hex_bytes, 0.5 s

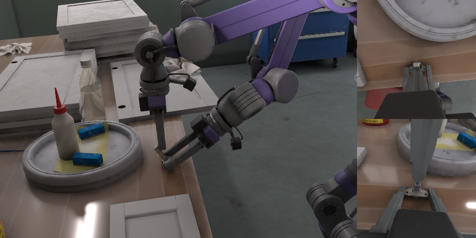R -63 538 906, -82 57 -7, -8 0 100, 47. L -78 492 905, 1 100 0, -8 0 100, 0. Camera 1276, -3 43 90, 100 8 0

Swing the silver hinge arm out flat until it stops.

8008008008008008008CC937803912800800800FFF
